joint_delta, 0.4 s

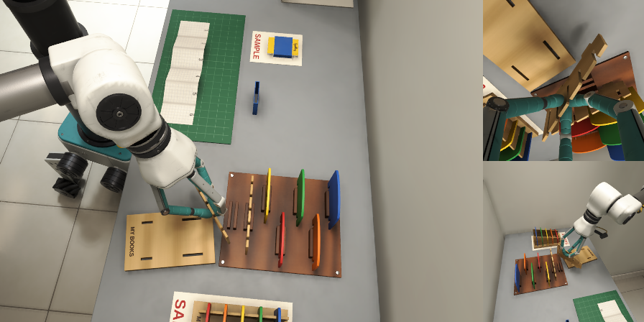R joints 17 53 -41 114 32 -75 -1, 545 -329 81, 37 -4 -93, 63 74 23, 0, tips 0 -5 198, 3 5 199, -3 5 199. Torso joints 521. Base. Camera 649 -512 698, -13 42 -90, 94 33 2

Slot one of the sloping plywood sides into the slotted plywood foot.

R471598507514628646283577t500539479i454469465m547469465 B500500500
